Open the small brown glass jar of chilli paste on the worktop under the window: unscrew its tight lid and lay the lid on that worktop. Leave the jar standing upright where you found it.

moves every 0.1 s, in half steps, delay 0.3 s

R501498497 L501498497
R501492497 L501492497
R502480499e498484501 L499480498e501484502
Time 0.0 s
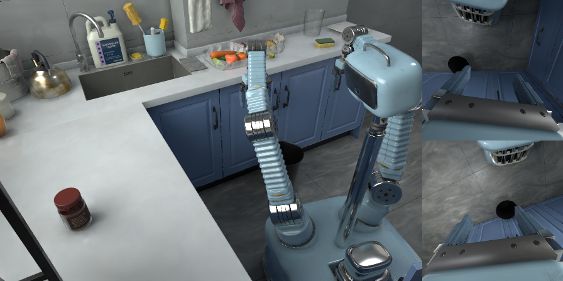C537 R633667562500600500403500476094e658645496 L535667538500600500403500476094e533648468

R500466500e498466501 L500466500e501466502
R499452498e498454501 L502452499e499454503
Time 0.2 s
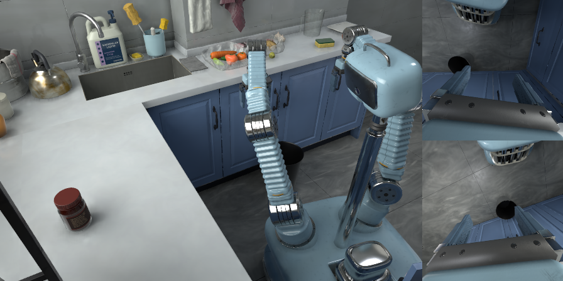C537 R633667562500600500403500476094e658645496 L535668538500600500403500476094e533648468

R501440497e494454506 L502440499e502454508
R502442499e494456506 L499440498e502456508
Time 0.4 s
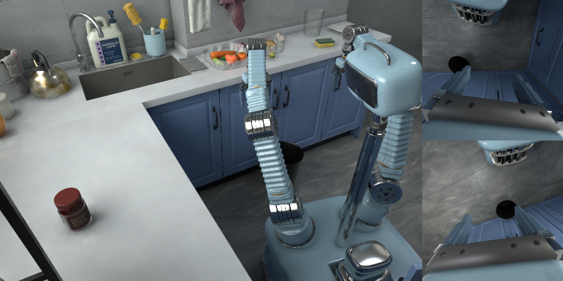C537 R634665562500600500403500476094e658644496 L534665538500600500403500476094e533647469

R502450499e496456502 L500450500e502456504
R499452498e498456501 L501452497e500456500
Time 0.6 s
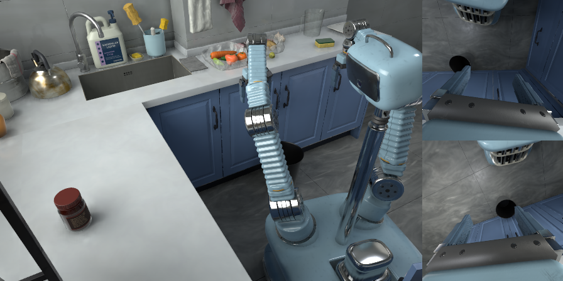C537 R633660562500600500403500476094e658640496 L535660538500600500403500476094e533642469

R499452498e498456501 L501452497e500456500
R501454497e500456500 L501454497e500456500
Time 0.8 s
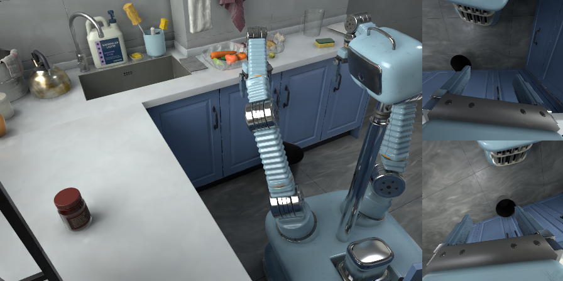C537 R634654562500600500403500476094e657635496 L535655538500600500403500476094e533638470

R502456499e500456500 L502456499e500456500
R502460499e504456498 L502460499e498456496
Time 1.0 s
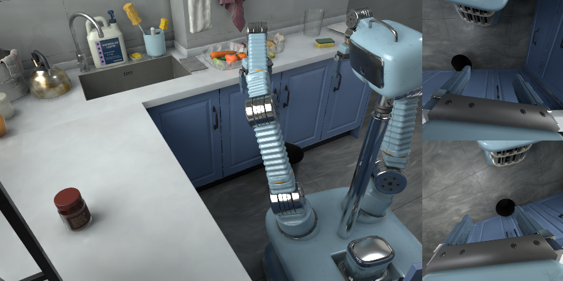C537 R633650562500600500403500476094e657631496 L535650538500600500403500476094e533633469

R502468499e507456496 L502468499e496458493
R501484497
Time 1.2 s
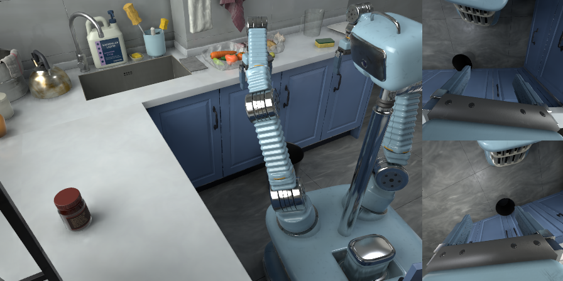C537 R633646562500600500403500476094e657626496 L535646538500600500403500476094e533629469

L499494498
R499498498
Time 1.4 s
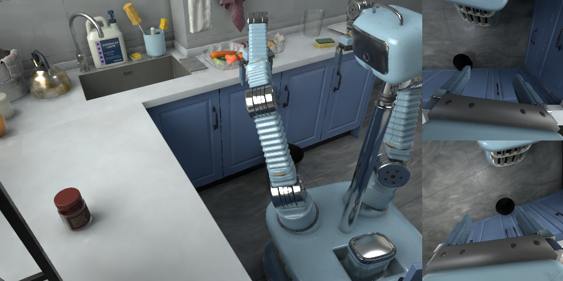C537 R633642562500600500403500476094e657622496 L535642538500600500403500476094e533625469

hold
hold
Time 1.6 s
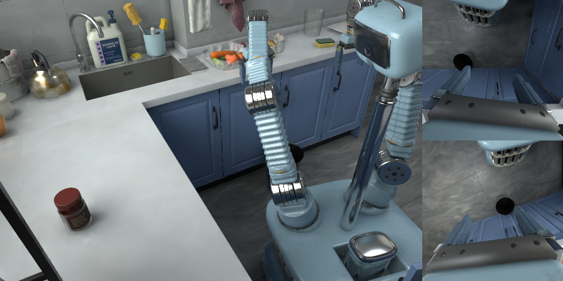C537 R634641562500600500403500476094e658618496 L535641538500600500403500476094e533621468

hold
L496496497501500502500
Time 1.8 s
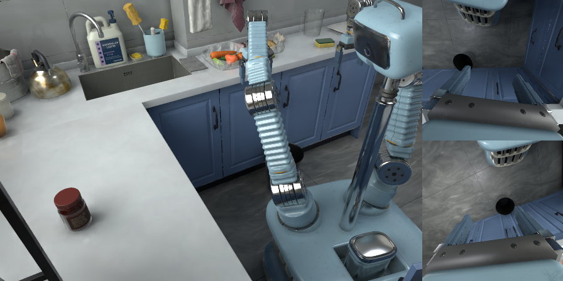C537 R633641562500600500403500476094e658619496 L535641538500600500403500476094e533621468

L478498498503500505500
L444500498507498512500
L400504492509498522500
L356504481511498533500
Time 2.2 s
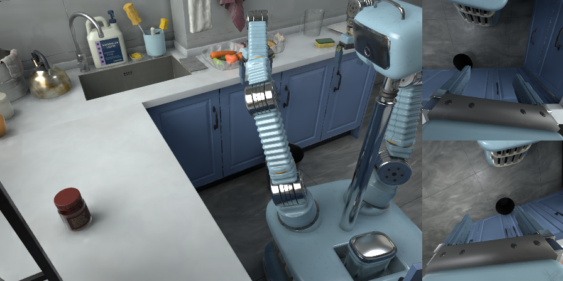C537 R633641562500600500403500476094e658619496 L534641538500600500403500476094e533621468

L315502462510498544500
L280496436504500554500
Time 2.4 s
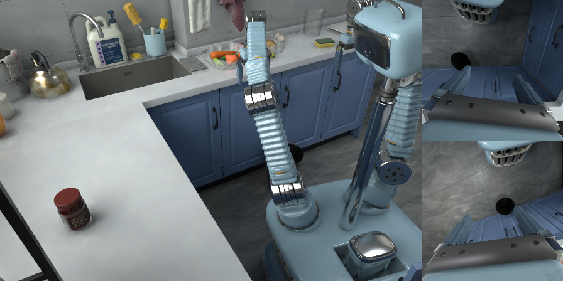C537 R633641562500600500403500476094e658619496 L530642538496600502403497475094e532621467

L253488398495504564500
L241480357480508569500
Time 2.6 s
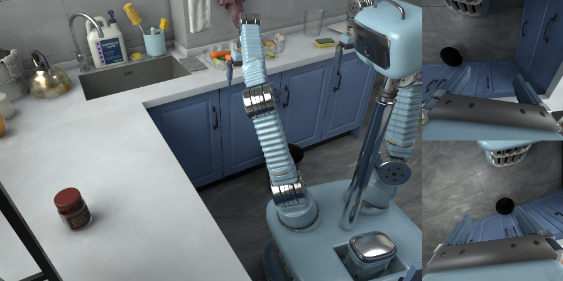C537 R633641562500600500403500476094e658619496 L517642537486599505404488475094e530621463

L240474314464512573500e489508395
L263470279446516569500e496514389
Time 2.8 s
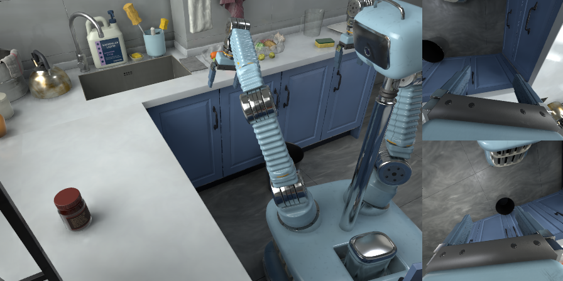C537 R633641562500600500403500476094e658619496 L496643531470595507407472474094e528621456

L293470255429518563500e504520384
L327474238414520552500e516522385
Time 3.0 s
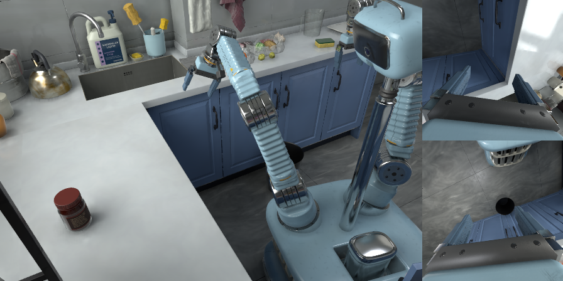C537 R633641562500600500403500476094e658619496 L470642518449586503416451478094e527621447

L368484242405520539500e527526388
L406496255399520527500e537530394
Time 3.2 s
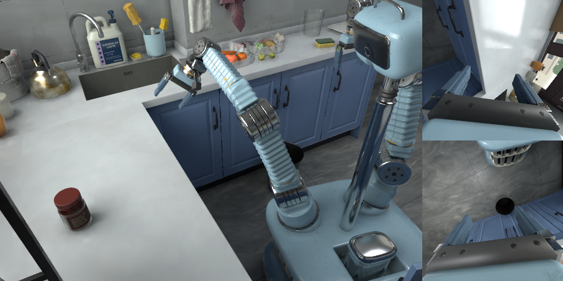C537 R633641562500600500403500476094e658619496 L447639497431572493429430492094e526623437

L440512280397522516500e543532402
L467526305401522505500e550532410
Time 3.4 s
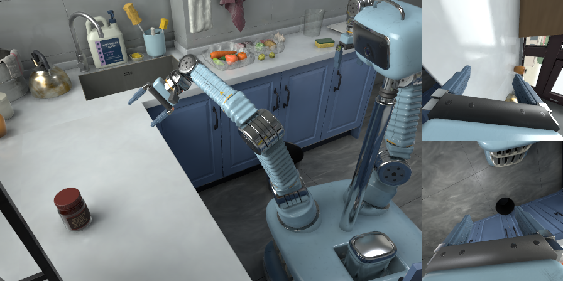C537 R633641562500600500403500476094e658619496 L428637472418554480443420518094e527625425

L488538337408520497500e550532424
L503544369419518493500e548532436
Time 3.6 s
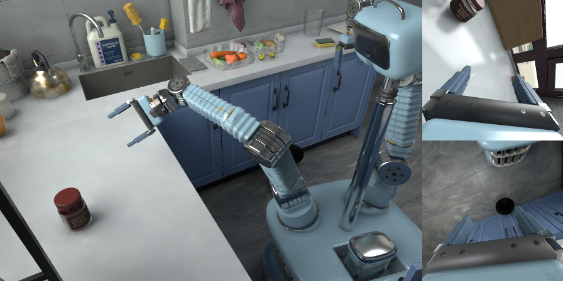C537 R633641562500600500403500476094e658619496 L418637448412538470452426547094e531628415

L509546402434516490500e543528448
L513540430449514489500e534522462
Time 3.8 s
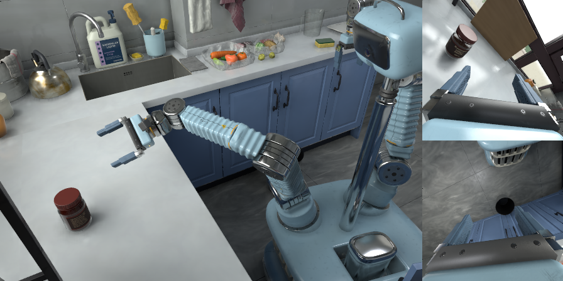C537 R633641562500600500403500476094e658619496 L414639428409525466458446573094e535631406

L513532452464510492500
L510520472478508496500
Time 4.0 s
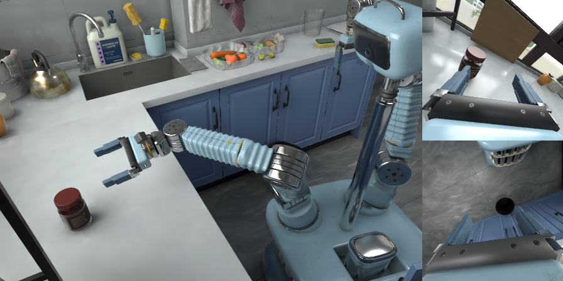C537 R633641562500600500403500476094e658619496 L414644414408517466462471588094e540634399

hold
L503498496497500499500
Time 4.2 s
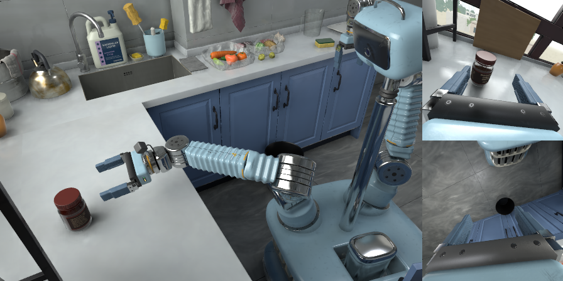C537 R633641562500600500403500476094e658619496 L415649407407515467466490593094e544636395

L502496499
hold
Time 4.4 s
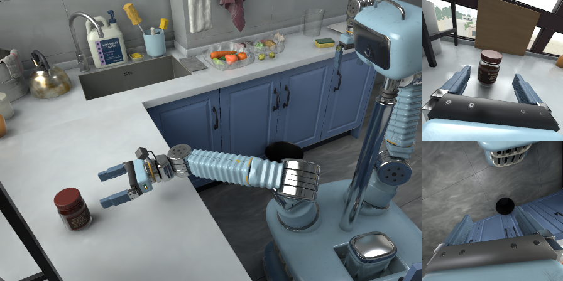C537 R633641562500600500403500476094e658619496 L416651404406514469468499595094e546638393

hold
hold
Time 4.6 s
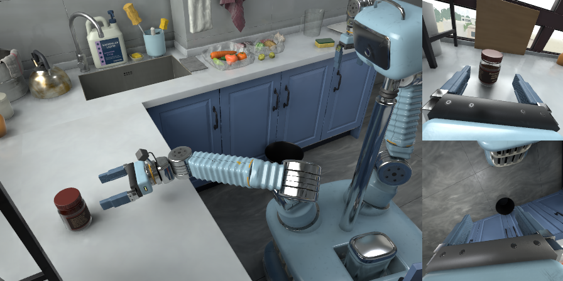C537 R633641562500600500403500476094e658619496 L416652403406514469469500595094e546638393

hold
L503492501
hold
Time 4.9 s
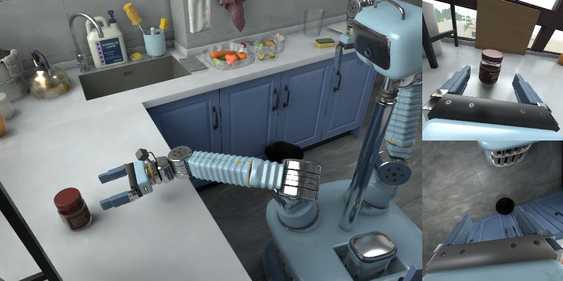C537 R633641562500600500403500476094e658619496 L416652403406514469468500595094e546637394

hold
L504496498
hold
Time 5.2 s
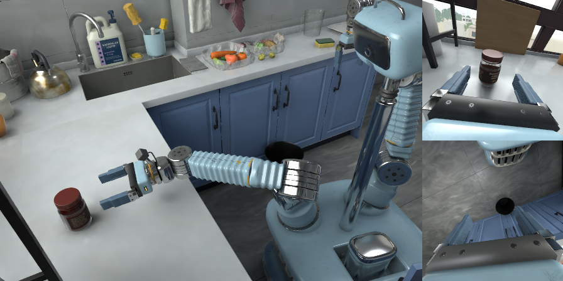C537 R633641562500600500403500476094e658619496 L416651403406514469468500595094e546637394

hold
L493504495
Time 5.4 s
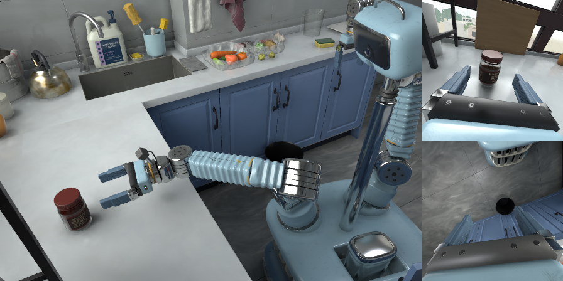C537 R633641562500600500403500476094e658619496 L416651403406514469468500595094e546637394

L481512490
L462524484
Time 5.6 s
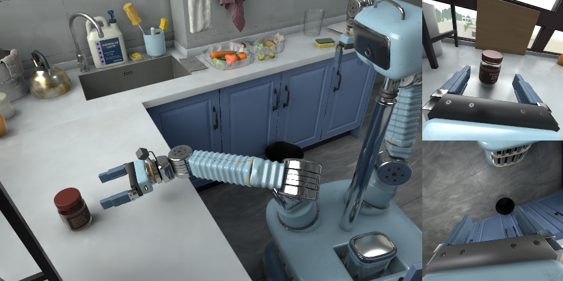C537 R633641562500600500403500476094e658619496 L417651403406514469468500595094e546637394

L448532478e452518494
L437536475e442522492
